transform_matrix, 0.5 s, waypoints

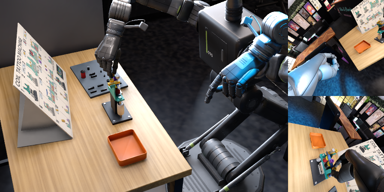R 540 -26 1017, 0 -1 -100, 76 64 -1, 1, tips 16 36 124, 16 59 125, 7 45 63, -10 42 56, -22 42 51. L 361 415 1162, 0 0 -100, -100 0 0, 0, tips 33 -78 95, 28 -110 121, 6 -40 64, -10 -38 59, -22 -38 54. Base. Camera 916 1040 1798, -34 -71 -62, -90 43 0
right matrix: -0.644 0.765 -0.005 0.540 0.765 0.644 -0.012 -0.026 -0.007 -0.012 -1.000 1.017; gripper: 0.001; thumb: 0.016 0.036 0.124; index: 0.016 0.059 0.125; middle: 0.007 0.045 0.063; ring: -0.010 0.042 0.056; little: -0.022 0.042 0.051
left matrix: 0.000 -1.000 -0.001 0.361 -1.000 0.000 -0.002 0.415 0.002 0.001 -1.000 1.162; gripper: 0.000; thumb: 0.033 -0.078 0.095; index: 0.028 -0.110 0.121; middle: 0.006 -0.040 0.064; ring: -0.010 -0.038 0.059; little: -0.022 -0.038 0.054
base: 0.000 0.000 0.000

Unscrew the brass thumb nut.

right matrix: -0.499 0.867 -0.003 0.541 0.867 0.499 -0.004 -0.025 -0.002 -0.005 -1.000 1.017; gripper: 0.003; thumb: 0.017 0.035 0.124; index: 0.016 0.060 0.125; middle: 0.007 0.044 0.063; ring: -0.010 0.041 0.056; little: -0.021 0.041 0.051
left matrix: 0.000 -1.000 -0.001 0.362 -1.000 0.000 -0.003 0.416 0.003 0.001 -1.000 1.162; ring: -0.010 -0.037 0.059
